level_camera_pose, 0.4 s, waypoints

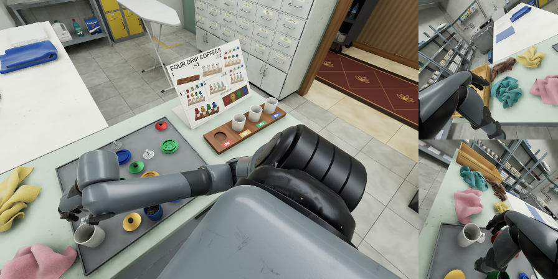R -330 530 170, 0 100 0, -100 0 -8, 70, tips 17 3 123, 27 90 125, 6 89 125, -13 40 67. L -586 295 -209, 1 100 0, 89 0 -46, 96, tips 17 13 122, 29 -106 123, 6 -107 125, -18 -107 121. Base. Head -52 50. Camera 659, 0 77 64, 100 0 0
R417632293500600500400500492070t500500500i500500500m500500500r500500500 L354574198501600500589500454096t500500500i500500500m500500500r500500500 B500500500 E500500

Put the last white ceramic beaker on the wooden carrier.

R410636284499600499401499486070
